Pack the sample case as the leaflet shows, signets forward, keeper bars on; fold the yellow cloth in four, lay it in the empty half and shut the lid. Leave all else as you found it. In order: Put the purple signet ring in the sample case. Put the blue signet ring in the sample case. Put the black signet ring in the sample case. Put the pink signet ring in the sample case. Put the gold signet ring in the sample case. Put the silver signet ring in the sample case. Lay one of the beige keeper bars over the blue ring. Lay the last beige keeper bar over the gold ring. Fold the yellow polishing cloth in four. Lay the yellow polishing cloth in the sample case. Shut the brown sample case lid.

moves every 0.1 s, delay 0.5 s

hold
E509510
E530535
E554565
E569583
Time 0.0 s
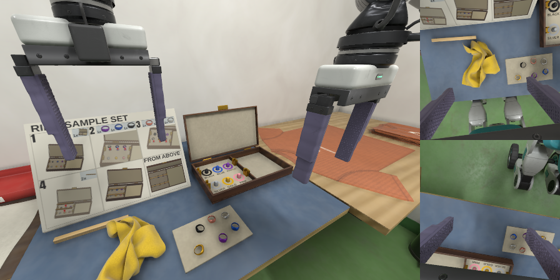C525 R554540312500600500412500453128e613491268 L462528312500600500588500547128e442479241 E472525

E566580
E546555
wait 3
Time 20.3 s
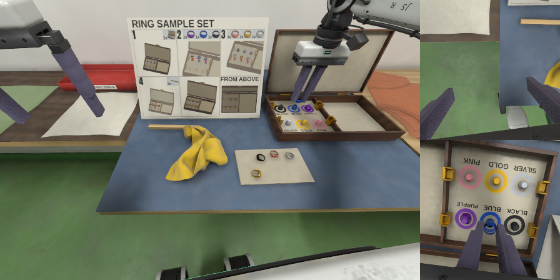C549 R577577367501600500400501500022e604512297 L428548313500600500599500515128e387486249 E491549

R500507500
R500506500
hold
hold
hold
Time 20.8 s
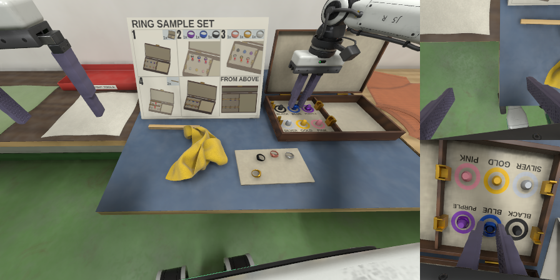C549 R577583367501600500400501500022e605514298 L428548313500600500599500515128e387486249 E491549

hold
R500501500500500500510
R500501500500500500507
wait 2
R500494500e499494499
R500484500
R499474499500501500500
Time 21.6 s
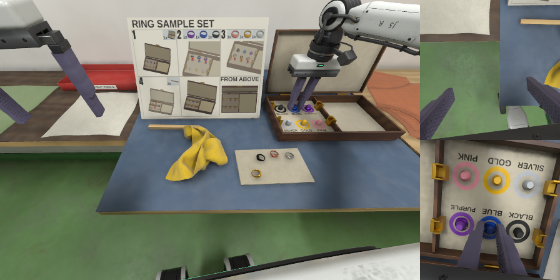C549 R577585367501600500400501500024e605515298 L428548313500600500599500515128e387486249 E491549

R497467496500503500500
R492470490500508500500
R486480481500516500500
R479491472500525500500
R471499462499534501500e512491486
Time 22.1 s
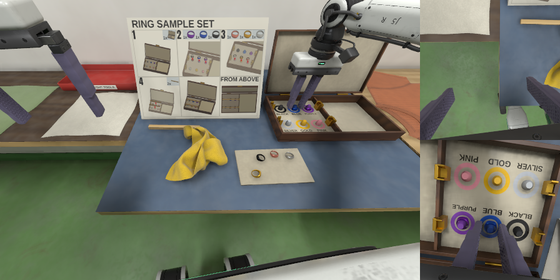C549 R577581367501600500400501500029e604512297 L428548313500600500599500515128e387486249 E491549

R466503456499539501500
R464503454500541500500
R464503453499541501500
R464504453499541501500e500489494
R464504454499541501500e496486496
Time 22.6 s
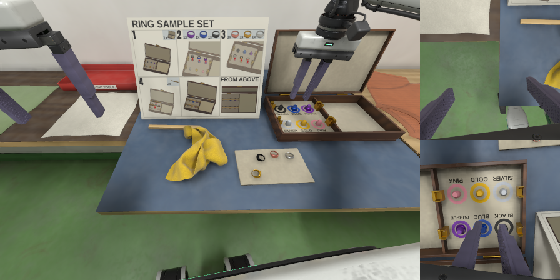C549 R571570359501600501403501524029e607508293 L428548313500600500599500515128e387486249 E491549

R465504455499540501500e493485498
R470508461499534501500
R477515470499526501500
R485520481499517501500
R492521491499508501500
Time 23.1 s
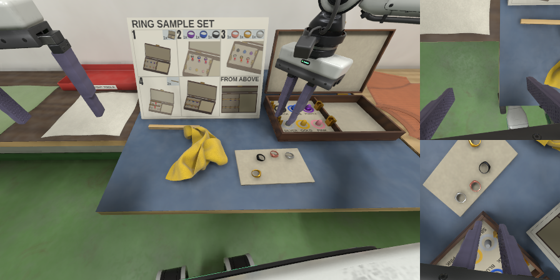C549 R551571334501600501446500584029e610502288 L428548313500600500599500515128e387486249 E491549

R497516497
R499508499
R500502500500500500500
hold
hold
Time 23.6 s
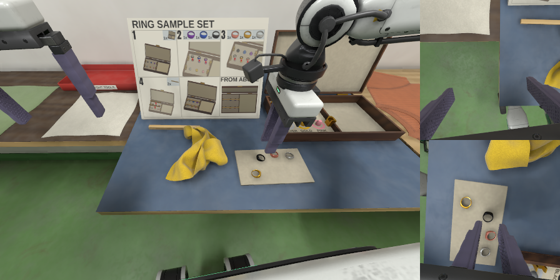C549 R537577316500600500500500600029e606498289 L428548313500600500599500515128e387486249 E491549

R500507501500502500500
R500514501500503500500
R500516500
R500513500e498502502
R500508500e499501501
Re500499500
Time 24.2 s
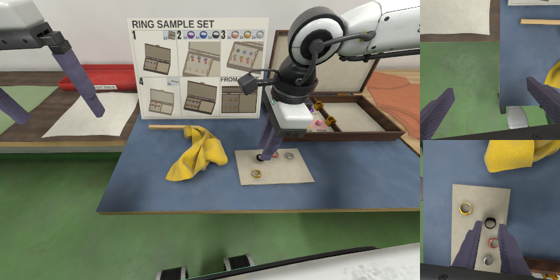C549 R537582315500600500502500600029e606499290 L428548313500600500599500515128e387486249 E491549

hold
hold
R499500500500500500489
hold
R500500500
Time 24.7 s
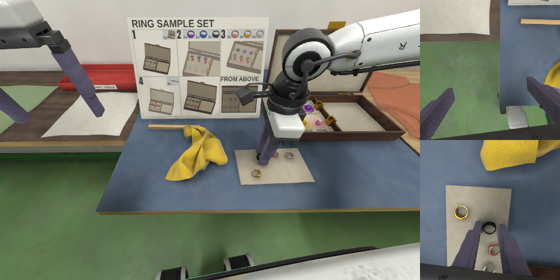C549 R537588315500600500504500600029e605500292 L428548313500600500599500515128e387486249 E491549

hold
hold
hold
R500498500
R500490500500500500496
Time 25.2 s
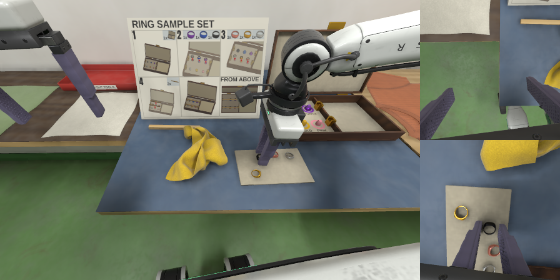C549 R537589315500600500504500600029e605500292 L428548313500600500599500515128e387486249 E491549

R500480501
R502470504500497500500
R505464509500492500500
R510470517500484500500
R514480526500477500500
R518490535500469499500e500506503
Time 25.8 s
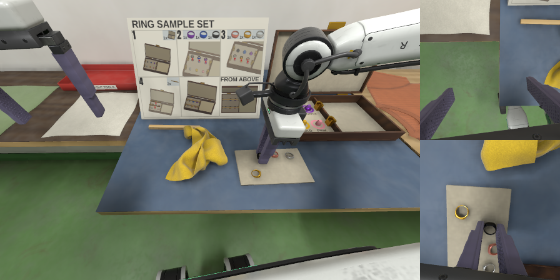C549 R537587315500600500504500600022e605500291 L428548313500600500599500515128e387486249 E491549

R522495542500462499500e499508506
R524497545500459500500e498510508
R525497546501458500500e496510509
R525498546501458499500e492509511
R524497546501459499500e488508513 L500500500
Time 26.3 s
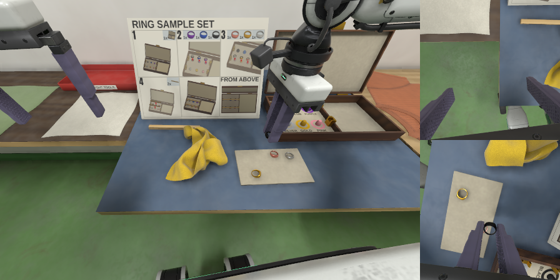C549 R541571323499600500481500598022e608499288 L428548313500600500599500515128e387486249 E491549

R523498544502460500500e487507513
R521500540501463500500
R516507532501471499500
R511514522502480499500
R506519513502489499500
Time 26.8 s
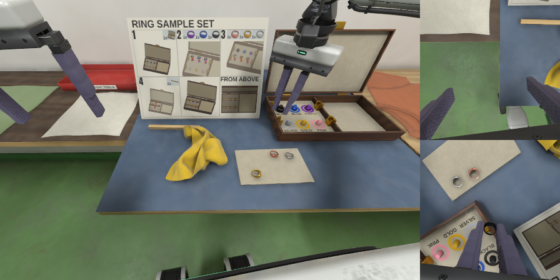C549 R554569347500600499419500559022e605504293 L428548313500600500599500515128e387486249 E491549

R503519506501495500500
R501512502
R500503500
hold
hold
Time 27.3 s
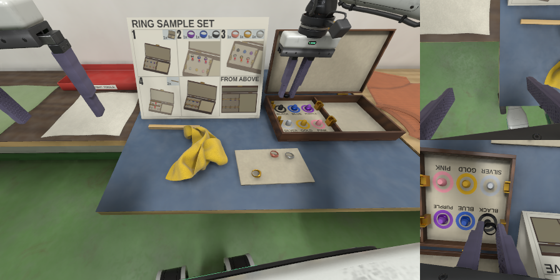C549 R564571365500600499400500503022e599509300 L428548313500600500599500515128e387486249 E491549

R500506500
R500512500
R500513500
R500510500
R500508500
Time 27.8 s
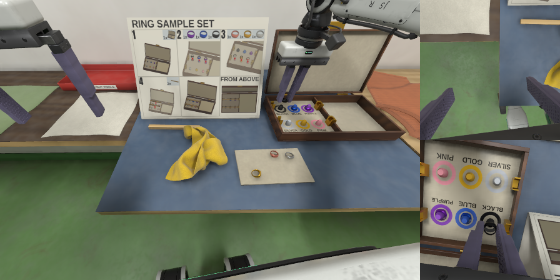C549 R564576367500600500400500499022e599511300 L428548313500600500599500515128e387486249 E491549

R500508500
R500508500
R500507500
R500504500
hold
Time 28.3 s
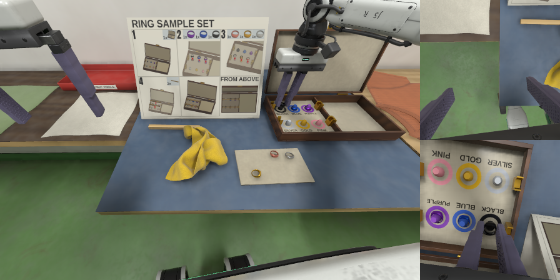C549 R564581367500600500400500499022e599513301 L428548313500600500599500515128e387486249 E491549

hold
R500500500500500500510
R500500500500500500507
hold
hold
